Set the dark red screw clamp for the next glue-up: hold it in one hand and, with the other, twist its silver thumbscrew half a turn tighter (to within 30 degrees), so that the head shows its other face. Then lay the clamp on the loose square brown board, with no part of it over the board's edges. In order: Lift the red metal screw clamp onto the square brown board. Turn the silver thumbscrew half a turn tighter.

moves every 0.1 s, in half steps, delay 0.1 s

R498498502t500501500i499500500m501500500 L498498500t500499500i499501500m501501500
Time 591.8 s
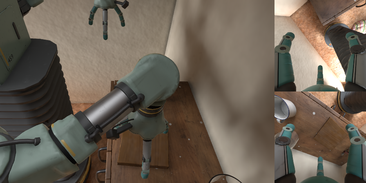C545 R511613313500600500494500600142t500418647i571541647m429541647e454569275 L473594440500600500506500400142t500582647i571459647m429459647e443546503

R498498510t500509500i492496500m508496500 L500498500498496502500t500491500i492505500m508505500
R499500526t500512500i490494500m510494500 L502500500498492504500t500488500i490506500m510506500
R502504552t500511500i491494500m509494500 L506502500496484508500t500489500i490505500m510505500
R505510582t500508499i491495499m509495499 L510506498491474514500t500492500i490505500m509505500
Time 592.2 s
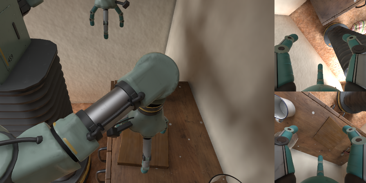C545 R511613317500600500495500600124t500430647i561535647m439535647e455569276 L474594440498600499509499400124t500570647i561465647m439465647e444547503

R508516606500498500500t500506500i491495500m509495500 L514506499489466518500t500494500i490505500m510505500
R509518622t500505500i491495500m509495500 L516508497487460520500t500495500i491506500m510506500
R509522628t500506500i490494500m510494500 L516508497487458521500t500495500i491506500m509506500
R509522630500498498500t500507500i490494500m510494500 L516510497487456521500t500493500i490506500m510506500
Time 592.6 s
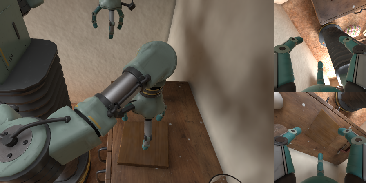C545 R512616332499600500494500600106t500436647i551530647m449530647e461571283 L476595439490599493527496404105t500564647i551470647m449470647e445550502

R509526630t500508500i490494500m510494500 L516510497487456521500t500492500i490506500m510506500
R509528630500498500500t500508500i490494500m510494500 L518508497487456521500t500491500i490506500m510506500
R509530630500498500500t500508500i490494500m510494500 L518508497487456521500t500492500i490506500m510506500
R509532630t500508500i490494500m510494500 L518510497487456521500t500492500i489506500m511506500
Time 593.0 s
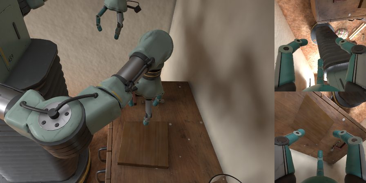C545 R515621356500600499493501600077t500447647i538522647m462522647e471574302 L480597438480596480553494415077t500553647i538478647m462478647e447556503

R509536628502498498500t500508500i489494500m511494500 L518510497487456521500t500492500i489506500m511506500
R507540628t500511500i490494500m510494500 L516510495487456521500t500489500i489506500m511506500
R507544624502496500500t500512500i495497500m505497500 L516508495487456521500t500488500i495503500m505503500
R507548622t500512500i496498500m504498500 L516510495487456521500t500487500i495503500m505503500
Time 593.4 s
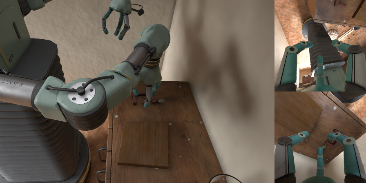C545 R517628377500600500492500600052t500460647i527515647m473515647e476579320 L483599438474591468573496431051t500540647i526485647m474485647e448561503

R509552620t500506500 L516510495487456521500t500487500i496502500m504502500
R507556618500498498500t500507498i488493496m512493496 L516510495487456521500t500496499i494503498m506503498
R507562612t500504500i499500500m501500500 L516508495487458521500t500488495i482510492m518510492
R506564602500496498500t500507498i493496497m507496497 L514508495487458521500t500496499i496502499m504502499
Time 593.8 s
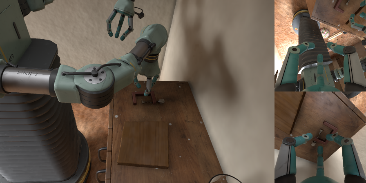C545 R519637396499600500490500600035t500469646i520512645m480512645e477583340 L486601437473585455587502451031t500528646i518489645m482489645e447567505

R505560584t500502501i505503502m495503502 L512506494489464518500t500489497i490506496m510506496
R503548564i504502501m496502501 L508506494491472514500t500502503i509495504m491495504
R500532540 L504502496496482508500
hold
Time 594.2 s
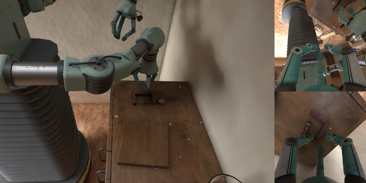C545 R520646409499600499489501599040t500471647i524514646m476514646e475588354 L488602436474580446594508467028t500524646i518489646m482489646e446572506

hold
L498498496
L498498496500500500500
L498498498
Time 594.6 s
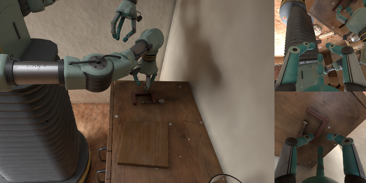C545 R520647410500600500489500599041t500471647i524514647m476514647e474588355 L488602436475580445595508469035t500526647i522487647m478487647e446572507

hold
hold
R494496496 L496496496
R494494496 L494494496
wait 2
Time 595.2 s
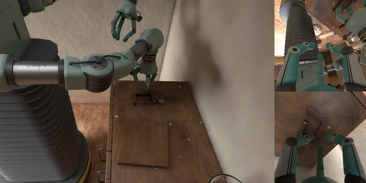C545 R520647410500600500489500599041t500471647i524514647m476514647e474588355 L488602436475580445595508468035t500526647i522487647m478487647e446572507

hold
R498504496
R498512496
R500524494
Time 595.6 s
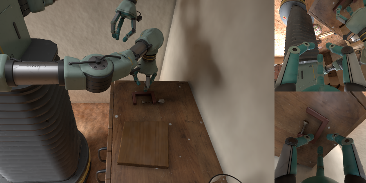C545 R520648409500600500489500599041t500471647i524514647m476514647e474588355 L488601436475580445595508468035t500526647i522487647m478487647e446572507

R500534494
R500540496
R500542496
R498536496
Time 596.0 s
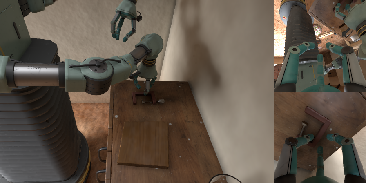C545 R520654409500600500489500599041t500471647i524514647m476514647e474592356 L488601436475580445595508468035t500526647i522487647m478487647e446572507

R498528496
hold
hold
R496500498
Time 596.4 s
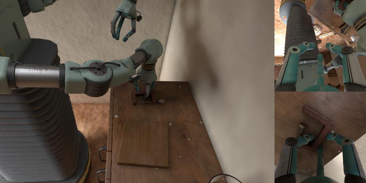C545 R520658409500600500489500599041t500471647i524514647m476514647e473594356 L488601436475580445595508468035t500526647i522487647m478487647e446572507

hold
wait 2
Rt500509500i493496500m507496500
Rt500512500i490494500m510494500
Rt500513500i490494500m510494500
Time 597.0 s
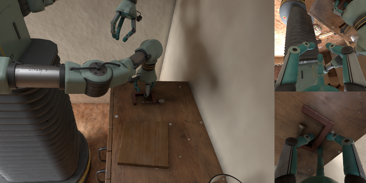C545 R520658409500600500489500599034t500476647i522513647m478513647e473594356 L488601436475580445595508468035t500526647i522487647m478487647e446572507

Rt500504498i495497498m505497498
Rt500514492i484490490m516490490
Rt500523486i474483480m526483480
Rt500527483i473482478m527482478
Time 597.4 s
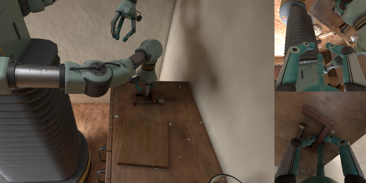C545 R520658409500600500489500599015t500481646i511509644m489509644e473595356 L488602436475580445595508468035t500526647i522487647m478487647e446572507

Rt500528482i482482483m518482483
Rt500530481i483481484m517481484
Rm516480485
Rt500528483i484480485
hold
Rt500529482i484479484m515479484
hold
Ri485478485m514478485
R496492496
Rt500530481i486478485m513478485
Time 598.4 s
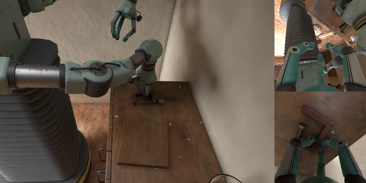C545 R520658409500600500489500599009t500481646i506508642m494508642e473595356 L488602436475580445595508468035t500526647i522487647m478487647e446572507

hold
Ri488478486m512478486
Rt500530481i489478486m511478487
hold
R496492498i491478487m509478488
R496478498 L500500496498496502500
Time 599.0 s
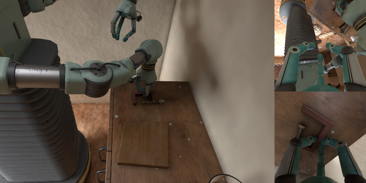C545 R520658409500600500489500599009t500481646i506508642m494508642e473594356 L488602436475580445595508468035t500526647i522487647m478487647e446572507

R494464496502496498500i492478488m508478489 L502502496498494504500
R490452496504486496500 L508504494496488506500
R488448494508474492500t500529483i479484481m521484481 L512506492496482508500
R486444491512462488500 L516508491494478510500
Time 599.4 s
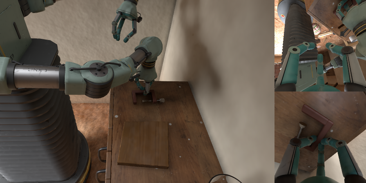C545 R520654409501600501485499599009t500480647i506507642m494507642e474593354 L489602436475578443596510472035t500526647i522487647m478487647e446573507

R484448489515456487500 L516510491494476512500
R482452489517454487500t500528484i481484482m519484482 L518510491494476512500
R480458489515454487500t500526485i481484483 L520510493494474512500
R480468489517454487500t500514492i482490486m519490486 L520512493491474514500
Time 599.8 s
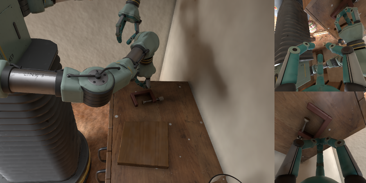C545 R518645408507599512459492591000t500493641i505502641m494502641e476591341 L492604434479574437598516486035t500526647i522487647m478487647e446577507

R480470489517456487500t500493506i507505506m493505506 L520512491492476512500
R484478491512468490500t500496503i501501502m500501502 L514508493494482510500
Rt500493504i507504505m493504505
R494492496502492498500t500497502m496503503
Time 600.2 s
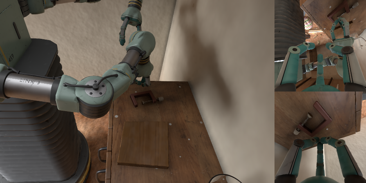C545 R515641407510597521441489580004t500488645i508505644m492504644e476591333 L496606433482571432597522496035t500526647i522487647m478487647e446580507

R496496498
hold
Rt500499500i501501500m498501500
R500496498498504502500t500490500i508505500m491505500
R500494500494508504500t500485500i513508500m487508500
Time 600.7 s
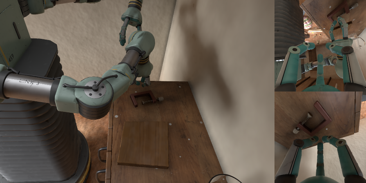C545 R515641407510597521440489579013t500485647i513507646m488507647e476591333 L496606433482570431597522497035t500526647i522487647m478487647e446580507

R504496504490516508500
R506502506484524511500i507504500m493504500
R508512508479532513500
R506522508477534515500
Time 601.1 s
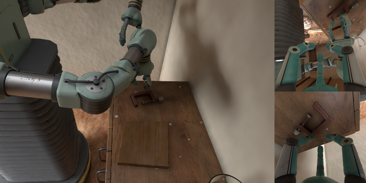C545 R516641407508599515446491584040t500471647i524514647m476514647e476589337 L496606433482570431597522497035t500526647i522487647m478487647e446580507

R504526506477530513500
R502526502482524509500
R500518500488516506500
hold
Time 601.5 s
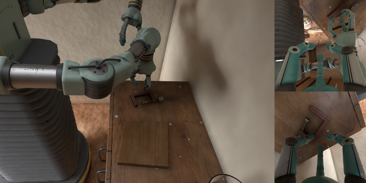C545 R517646408501600501463499593042t500471647i525514646m475515647e476587350 L496606433482570431597522497035t500526647i522487647m478487647e446580507

hold
hold
hold
hold
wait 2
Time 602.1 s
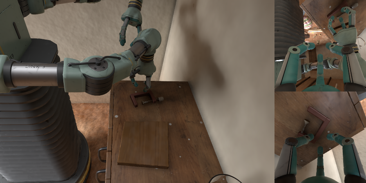C545 R517647408500600500465500594042t500471647i525514646m475515647e475587351 L496606433482570431597522497035t500526647i522487647m478487647e446580507

R498500500
hold
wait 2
R498504496
R498512496
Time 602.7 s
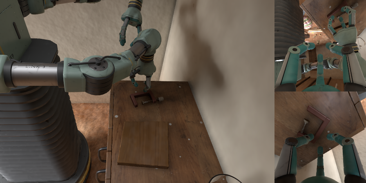C545 R517647409500600500465500594042t500471647i525514646m475515647e475587351 L496606433482570431597522497035t500526647i522487647m478487647e446580507

R498526496500502500500
R498536498
R496542498
R496544498
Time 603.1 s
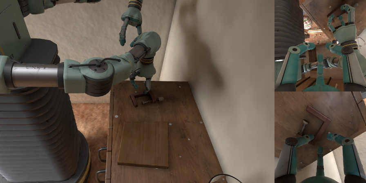C545 R518651409500600500466500594042t500471647i525514646m475515647e475589352 L496606433482570431597522497035t500526647i522487647m478487647e446580507

R496536498
R496528498
hold
R498506496
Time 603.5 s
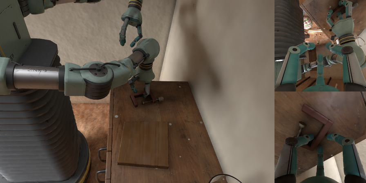C545 R517658409500600500466500594042t500471647i525514646m475515647e474594353 L496606433482570431597522497035t500526647i522487647m478487647e446580507

hold
hold
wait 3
Rt500505500i497498500m504498500
Rt500513500i490494500m510494500
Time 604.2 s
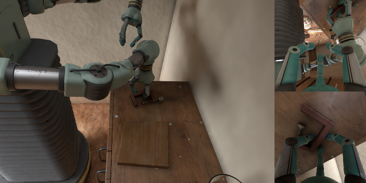C545 R517659408500600500466500594042t500471647i525514646m475515647e474594353 L496606433482570431597522497035t500526647i522487647m478487647e446580507

Ri490494500m510494500
Rt500506500i490494500m509494500
R496496500t500499499i495497500m505497500
Rt500508497i494496497m506496497
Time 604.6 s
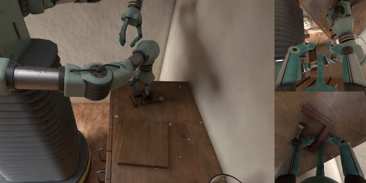C545 R518659408500600500466500594022t500480648i516510647m484510648e474594353 L496606433482570431597522497035t500526647i522487647m478487647e446580507

Rt500519491i484490489m516490489
Rt500527486i476485482m524485482
Rt500526486i480484484m521484484
Ri488484489m513484488
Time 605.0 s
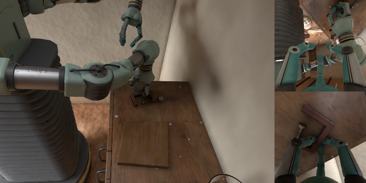C545 R517659408500600499466501594010t500481647i506508643m494508643e474594353 L496606433482570431597522497035t500526647i522487647m478487647e446580507

Rt500524487i489484490m512484489
Ri490484490m511483489
Ri491483490
Ri491483491m510483490
hold
Ri492483491m509483491
hold
R496494496i494483492m507483491
Rt500524487i495483492
Ri496483493m506483492
Rm505483492
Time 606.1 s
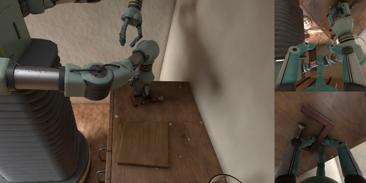C545 R517659408500600500466500594010t500481647i506508643m493508643e474594353 L496606433482570431597522497035t500526647i522487647m478487647e446580507

Ri497483494m504483493
hold
Ri498482494m503482493
R498486496 L498498496
R496472496 L500498496500496502500
R494456496504494498500 L502500496498494504500
R490448496508482494500t500523489i486489489m514489489 L506504496498490506500
